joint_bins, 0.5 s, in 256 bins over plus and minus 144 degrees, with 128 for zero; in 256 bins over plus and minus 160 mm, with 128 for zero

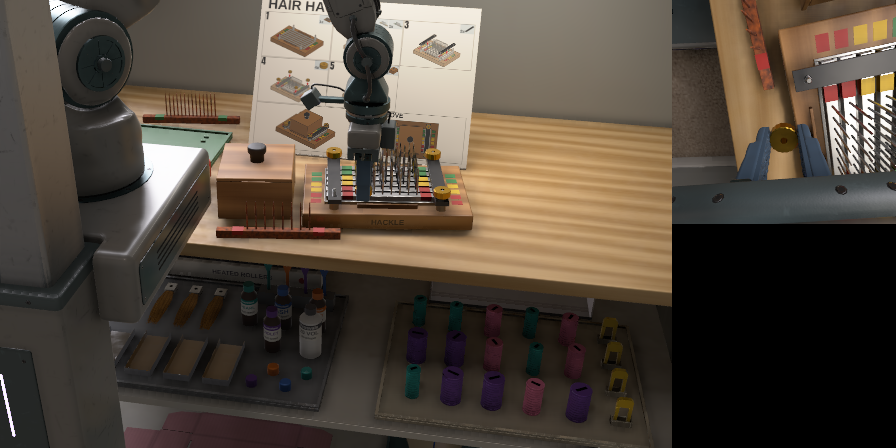R joints 31 45 -21 120 42 23 1, 340 -325 84, 0 0 -100, 100 5 0, 26. Torso joints 585. Base. Camera -883 -466 716, 86 13 -49, 16 -99 2

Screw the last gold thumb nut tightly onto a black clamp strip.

134 125 137 129 112 125 99 1 128 128 128 128
